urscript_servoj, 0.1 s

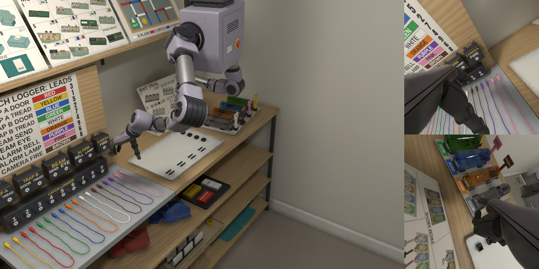R joints -12 3 111 1 -105 156, 320 -309 132, 46 21 -86, -78 -35 -51, 0, tips 26 83 88, 30 143 97, 5 41 64, -11 38 59, -27 37 55. L joints -57 48 129 -5 -36 52, 245 377 204, 0 0 -100, -100 0 0, 96, tips 15 12 123, 26 -105 124, 5 -106 125, -16 -106 122, -40 -102 103. Torso joints 793. Base. Camera -675 1461 1060, 40 -78 -49, -90 -44 -2
servoj([-0.2166, 0.0560, 1.9402, 0.0144, -1.8274, 2.7274]) # right
rq_move(255) # right
set_thumb([0.026, 0.083, 0.088]) # right
set_index([0.030, 0.143, 0.097]) # right
set_middle([0.005, 0.041, 0.064]) # right
set_ring([-0.011, 0.038, 0.059]) # right
set_little([-0.027, 0.037, 0.055]) # right
servoj([-0.9929, 0.8443, 2.2472, -0.0873, -0.6331, 0.9131]) # left
rq_move(0) # left
set_thumb([0.015, 0.012, 0.123]) # left
set_index([0.026, -0.105, 0.124]) # left
set_middle([0.005, -0.106, 0.125]) # left
set_ring([-0.016, -0.106, 0.122]) # left
set_little([-0.040, -0.102, 0.103]) # left
set_torso([0.793])
set_base([0.000, 0.000, 0.0000])

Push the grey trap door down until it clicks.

servoj([-0.1109, 0.0219, 1.7154, -0.0675, -1.8426, 2.7661]) # right
set_middle([0.005, 0.040, 0.065]) # right
set_little([-0.027, 0.037, 0.054]) # right
servoj([-0.9927, 0.8453, 2.2472, -0.0856, -0.6328, 0.9133]) # left
set_base([0.000, 0.000, -0.0001])
